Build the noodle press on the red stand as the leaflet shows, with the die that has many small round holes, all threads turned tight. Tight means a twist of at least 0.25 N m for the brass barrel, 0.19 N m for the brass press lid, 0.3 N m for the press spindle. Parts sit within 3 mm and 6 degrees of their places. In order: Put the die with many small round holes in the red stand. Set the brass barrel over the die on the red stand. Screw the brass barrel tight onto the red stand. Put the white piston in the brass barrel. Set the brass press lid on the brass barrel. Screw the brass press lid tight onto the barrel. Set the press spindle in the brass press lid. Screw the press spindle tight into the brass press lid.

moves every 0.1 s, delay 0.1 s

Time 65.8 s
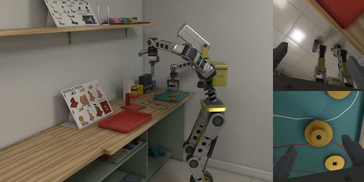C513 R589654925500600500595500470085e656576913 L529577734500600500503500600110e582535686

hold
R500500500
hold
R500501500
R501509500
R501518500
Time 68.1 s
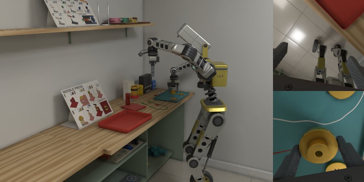C513 R589657924500600500595500470066e654577914 L529577734500600500503500600110e582535686

R486453493500494500500e497500501
R472458485500487500500e480498508
R458464477500480500500e464497513
R450470473500476500500e453497514
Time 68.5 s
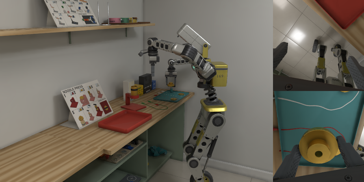C513 R580638920500600500599500484066e653577914 L529577734500600500503500600110e582535686

R447473472499475500500
R447474471499475500500
R447474471500474500500
R447474470500474501500
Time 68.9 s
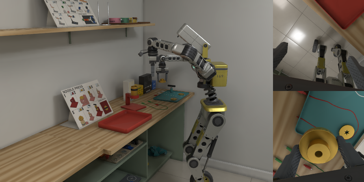C513 R558627907501600500598499522066e631575919 L529577734500600500503500600110e582535686

R448474469500474501500
R449476467500473500500e444486488
R450478463500472500500
R453481459500470501500
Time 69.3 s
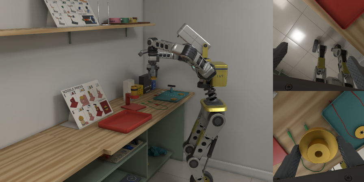C513 R535616893501600500581499558066e606571916 L529577734500600500504500600110e582535686

R455484456500469501500
R458487453500468501500
R460490449500467500500
R462492446500466500500
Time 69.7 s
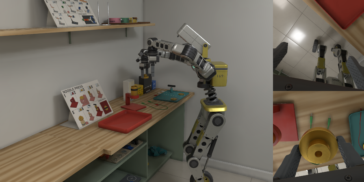C513 R517610873500600500546500589066e584566904 L529577734500600500503500600110e582535686

R464494445500466500500e460493457
R467495447499467501500e464492455
R469496450499469501500
R475502460500475501500
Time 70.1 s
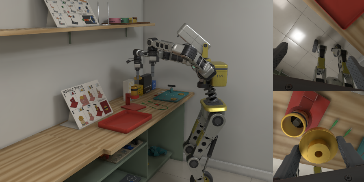C513 R502608850501600500498500600066e566563885 L529577734500600500503500600110e582534686

R482509471500482501500
R491515486500490500500
R497517495
R499511500
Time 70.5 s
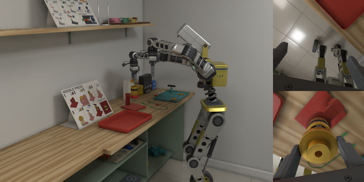C513 R496613839501600500475500597066e559564872 L529577734500600500503500600110e582535686

R500503500500500501500
hold
hold
hold
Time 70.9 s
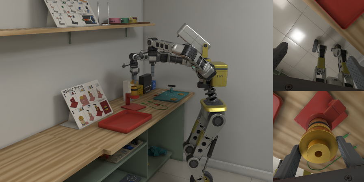C513 R495615839500600500475500597066e559566872 L529577734500600500503500600110e582535686

hold
R500502500
R500506500
R499509501
R499508501
R500506500
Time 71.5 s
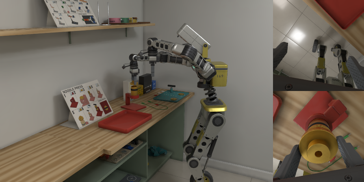C513 R495617839500600500475500597066e559567872 L529577734500600500503500600110e582535686

R501505499
R501505500
R500506500
R500505500
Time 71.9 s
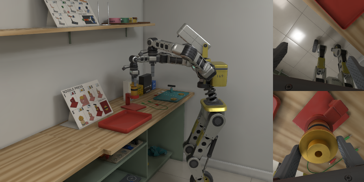C513 R495620839500600500475500597066e559568873 L529577734500600500503500600110e582535686

R500505500
hold
hold
hold
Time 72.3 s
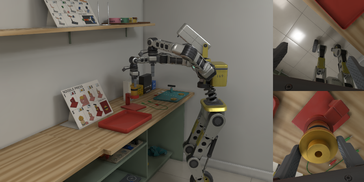C513 R495622839500600500475500597066e559569873 L529577734500600500503500600110e582535686

R500501500500513500500
R500501500500527500500
R500501500500540500500
R500501500500550500500
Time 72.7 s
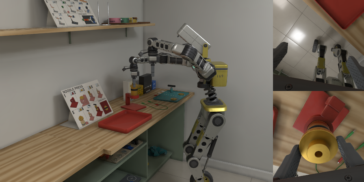C513 R495622839500600500501500600066e559569873 L529577734500600500503500600110e582535686

R500501500500555500500
R500501500500556500500
R500501500500556500500
R499501500500555500500
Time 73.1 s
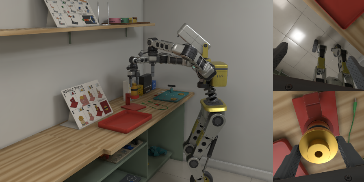C513 R495622839500600500573500568066e559569873 L529577734500600500503500600110e582535686

R499501500500555500500
R499501500501556500500
R499501500501556500500
R499501500500556500500e499497499
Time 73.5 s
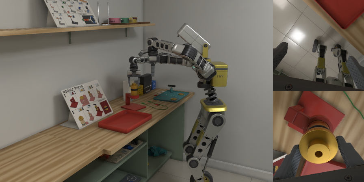C513 R495622839500600500600500493066e559569873 L529577734500600500503500600110e582535686

R499501500500556500500
R499501500500556500500
R499501500500556500500
R499500500500556500500
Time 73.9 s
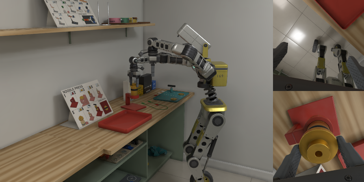C513 R495622839500600500562500422066e559568873 L529577734500600500503500600110e582534686

R499500500501556500500
R499500500501556500500
R499500500501556501500
R499500500501555501500
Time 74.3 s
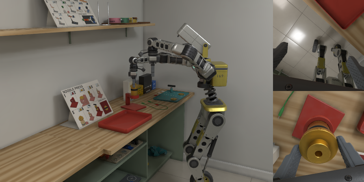C513 R496622839501600499484499401066e559568873 L529577734500600500503500600110e582534686

R499500500501555500500e500494498
R499500500501556500500
R499500501501556500500
R499500501501556499500
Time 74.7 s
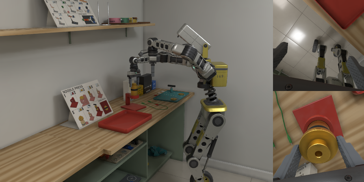C513 R495622839499600500417499445066e559567873 L529577734500600500503500600110e582535686

R499500501500556499500
R499500500500556499500
R500500500500556499500
R500500500500554499500
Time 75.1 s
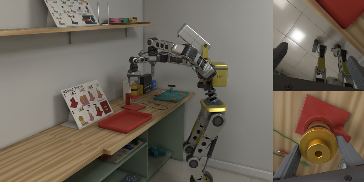C513 R495622839500600500403500524066e559566873 L529577734500600500503500600110e582535686

R500500500500541499500
R500501500500526499510
R500501500500513500509
hold
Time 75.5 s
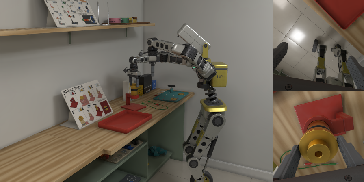C513 R495622839500600500429500570076e559566872 L529577734500600500503500600110e582535686

hold
R500500500500497499500
R500500500500487499500
R500500500500474500500
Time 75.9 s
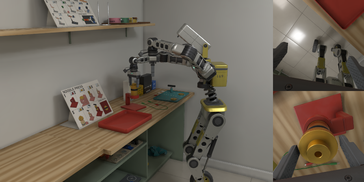C513 R495623839500600500427500568075e559566872 L529577734500600500503500600110e582535686

R500500500499459500500
R500500500499448500500
R499500500500444500500
R500500500500443500500
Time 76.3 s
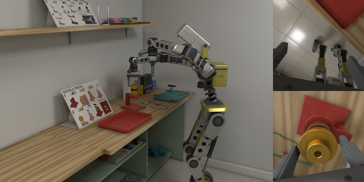C513 R495623839500600500401500511075e559567872 L529577734500600500503500600110e582535686

R500500500500443500500
R500500500500443500500
R500500500499443500500
R500500500499443500500
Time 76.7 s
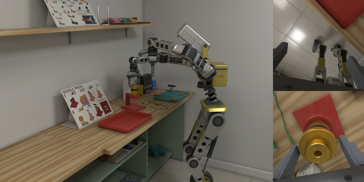C513 R495623839500600500433500425075e559568872 L529577734500600500503500600110e582535686

R500500500500443500500
R500500500500443500500
R500500500500443500500
R500500500499443500500
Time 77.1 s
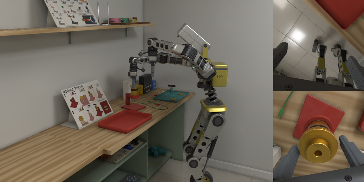C513 R495623839500600500501500400075e559568872 L529577734500600500503500600110e582535686

R500500500499443500500
R500500500500444500500
R500500500500444500500
R500500500500443500500e500499500
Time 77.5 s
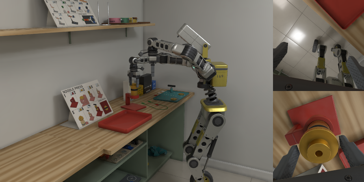C513 R495623839500600500575500434075e559569872 L529577734500600500503500600110e582535686

R500500500499443500500
R500500500499443500500
R500501500500443500500
R500500500500445500500
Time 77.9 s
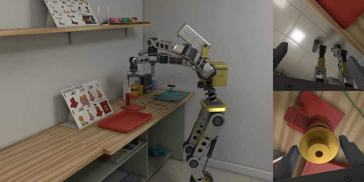C513 R495623839500600500599500513075e559569873 L529577734500600500503500600110e582535686

R500500500500458500500
R500500500500474500500
R500500500500487500500
hold
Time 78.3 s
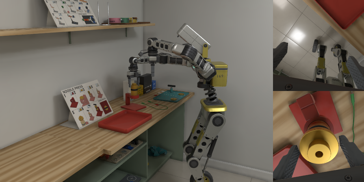C513 R495623839500600500578500562075e559570873 L529577734500600500503500600110e582535686

hold
R500500500500501499480
hold
hold
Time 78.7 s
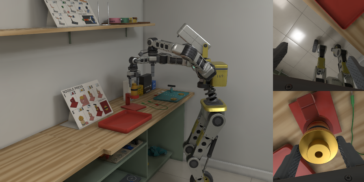C513 R495623839501600500578499563066e559570872 L529577734500600500503500600110e582535686

hold
R500500499500502500500
R499500499500513500500
R499500499500526500500
R499500499500541501500
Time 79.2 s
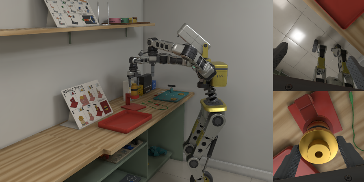C513 R495623839501600500585499552067e559570872 L529577734500600500503500600110e582535686

R499500499500552501500
R499500499501556500500
R499500499501557500500e501496499
R499500499500558501500
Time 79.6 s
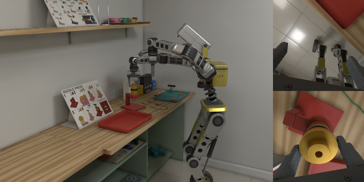C513 R495623839501600500598499481067e559570872 L529577734500600500503500600110e582535686

R499500499500558501500
R499500499501558501500
R499500499501558501500
R498500499501557501500
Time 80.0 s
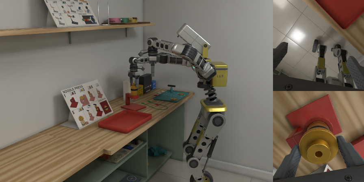C513 R496623839501600500550499413067e559569872 L529577734500600500503500600110e582535686

R498500500501557501500
R498500500501558500500
R498500500502558500500
R498500500502557500500
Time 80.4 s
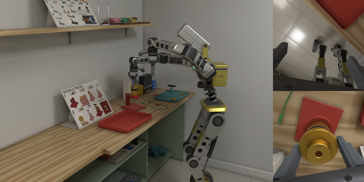C513 R496623839501600499458499409067e559568873 L529577734500600500503500600110e582535686

R499500500502557500500
R499500500502558500500e501494499
R499500500502558500500
R499500500501558499500
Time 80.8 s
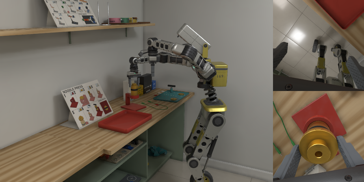C513 R495623839500600499408499461067e559567873 L529577734500600500503500600110e582535686

R499500500501558499500
R499500500501558499500
R499500500500555499500
R499500500500542499500
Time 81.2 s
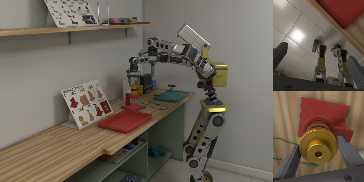C513 R495623839500600500410500543067e559566872 L529577734500600500503500600110e582535686

R499500500500527499510
R499500500499514500508
R500500500499505500500
hold
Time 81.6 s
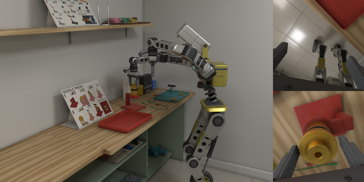C513 R495623839500600500430500571075e559566872 L529577734500600500503500600110e582535686

R500500500500498500500
R500500500500487500500
R500500500500474500500
R501500501500459499500
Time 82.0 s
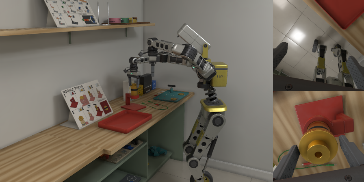C513 R495623839500600500421500561075e559566872 L529577734500600500503500600110e582535686

R501500501500449499500
R500500500499444500500
R500500500499443500500
R500500501500443500500
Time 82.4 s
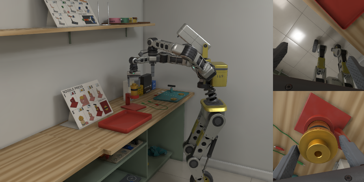C513 R495623839501600499400501491075e559567872 L529577734500600500503500600110e582535686

R500500500500443500500
R500500499499443500500
R500500500499444500500
R500500501500444500500
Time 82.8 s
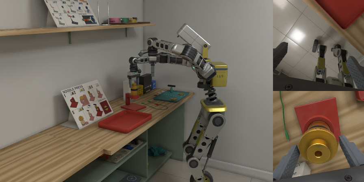C513 R495623839501600500441500419075e559568872 L529577734500600500503500600110e582535686

R500500500500443500500
R500500499499443500500
R500500500499443500500
R500500501499443500500
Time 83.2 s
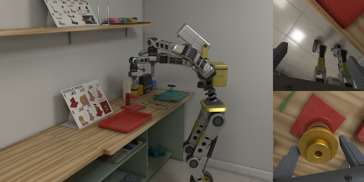C513 R495623839501600500521500402075e559569872 L529577734500600500503500600110e582535686

R500500500499443500500e500497500
R500500500500444500500
R500500500500443501500
R500500500499443500500
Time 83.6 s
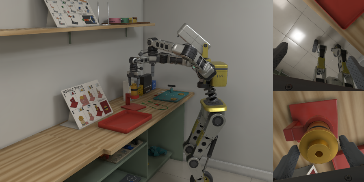C513 R495623839500600500587500450075e559568872 L529577734500600500504500600110e582535686

R499500500499444500500
R499500500500443500500
R500500500500445500500
R500500500500459500500
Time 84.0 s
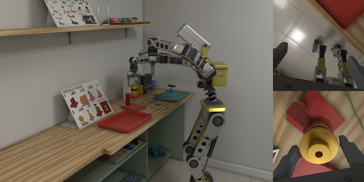C513 R495623839500600500595500532075e559569873 L529577734500600500503500600110e582535686

R500500500500474500500
R500500500500487500500
hold
hold
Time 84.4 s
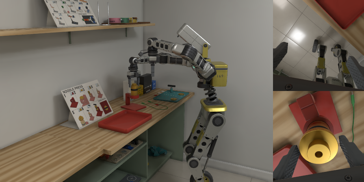C513 R495623839500600500579500562075e559569873 L529577734500600500503500600110e582535686

R500500500500500499480
hold
R501500500500500500500
hold
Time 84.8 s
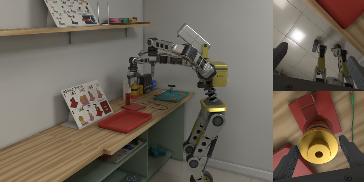C513 R495623839501600500578499562075e559569872 L529577734500600500503500600110e582535686

R500500500
hold
R500500500500503500500
R500500500500513500500
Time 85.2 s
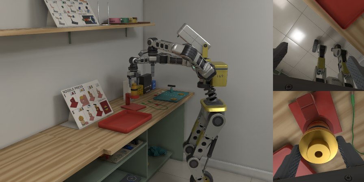C513 R495623839500600500579500562066e559569873 L529577734500600500503500600110e582535686

R500500500500526500500
R500500500500541500500
R500500500500551500500
R500500500501555500500
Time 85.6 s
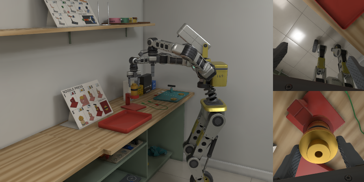C513 R495623839500600500598500520066e559569873 L529577734500600500503500600110e582535686

R500500500501557500500
R500500500501557500500
R500500500500557500500
R500500500500557500500
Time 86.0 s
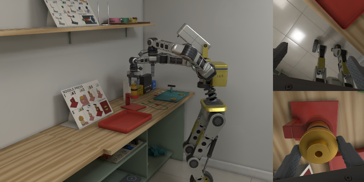C513 R495623839500600500580500440066e559569873 L529577734500600500503500600110e582535686

R500500500500557500500e499495499
R500500500501557500500
R500500500501557500500
R500500501501556500500
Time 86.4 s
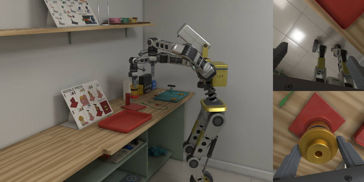C513 R495623839500600499509499400066e559568873 L529577734500600500503500600110e582535686

R500500501501556500500
R500500501501557500500
R500500501501557500500
R500500501501557499500
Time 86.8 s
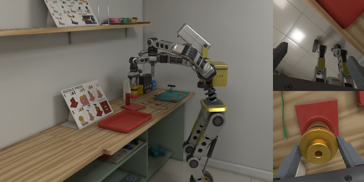C513 R495623839500600499432499427066e559568873 L529577734500600500503500600110e582535686

R500500501501557499500
R500500501502557499500
R500500501502557499500
R500500501501557499500
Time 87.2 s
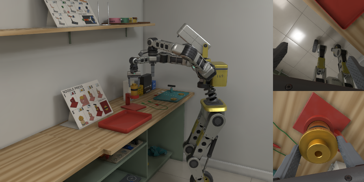C513 R495623839500600500400500502066e559567873 L529577734500600500503500600110e582535686

R500500501500555499500
R500500501500542499500
R500500500500526499510
R500500500500513499509
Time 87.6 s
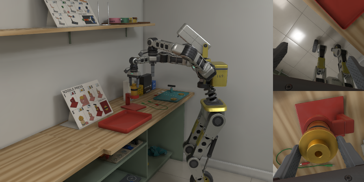C513 R495623839500600500425500566071e559567873 L529577734500600500503500600110e582535686

R500499500500502499500
R500499500500488500500
R500500499500474500500
R500501500500459500500
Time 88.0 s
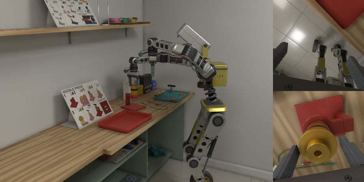C513 R495623839500600500421500562075e559567872 L529577734500600500503500600110e582535686

R500500500499448500500
R501500500499444500500
R501500500500444500500
R500500500500444500500
